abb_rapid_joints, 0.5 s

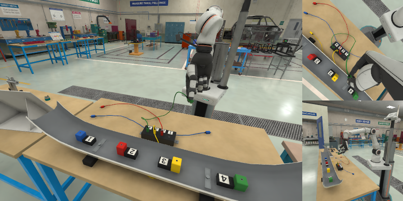R joints -17 15 86 -24 81 146, 677 171 309, 66 31 -68, -59 -35 -73, 0, tips 22 52 176, 23 81 178, 10 64 89, -14 61 79, -31 60 72. Torso joints 564. Base. Camera 1200 372 580, -68 -55 -48, -63 77 2
MoveAbsJ [-16.7,14.7,86.3,-23.7,81.3,145.6], vmax, fine, tool0;
g_MoveTo 0.0;
Set_thumb [21.7,52.2,176.3];
Set_index [23.4,81.4,177.9];
Set_middle [9.6,63.7,88.9];
Set_ring [-14.0,60.6,79.4];
Set_little [-31.1,59.7,72.2];
Set_torso [563.6];
Set_base [0.0,0.0,0.0];

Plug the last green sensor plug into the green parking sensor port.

MoveAbsJ [-29.9,24.5,76.9,-42.2,86.0,146.2], vmax, fine, tool0;
Set_thumb [25.7,71.2,170.4];
Set_index [26.0,63.7,171.1];
Set_middle [9.5,63.1,88.7];
Set_ring [-14.2,60.4,79.5];
Set_little [-30.6,59.7,72.1];
Set_base [0.0,-0.2,0.0];
